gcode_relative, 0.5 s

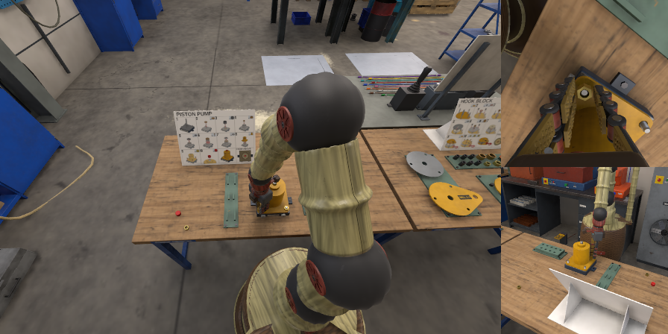R 395 -46 912, 2 -6 -100, 96 27 1, 25. Base. Camera 44 161 1734, 56 -25 -79, -40 -92 0

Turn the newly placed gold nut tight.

G91 G1 X-0.4 Y-0.7 Z0.1 A1.0 B-1.2 C-21.0 S12.7
